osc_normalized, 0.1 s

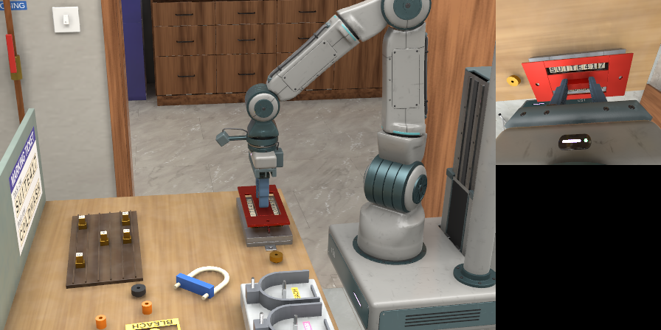R 343 -70 69, -1 -1 -100, -2 -100 1, 40. Base. Camera 578 1313 737, -13 -91 -39, -99 14 0

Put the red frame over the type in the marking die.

[0.001, 0.000, -0.015, 0.000, 0.000, 0.000, 0.46, 0.000, 0.000, 0.000]
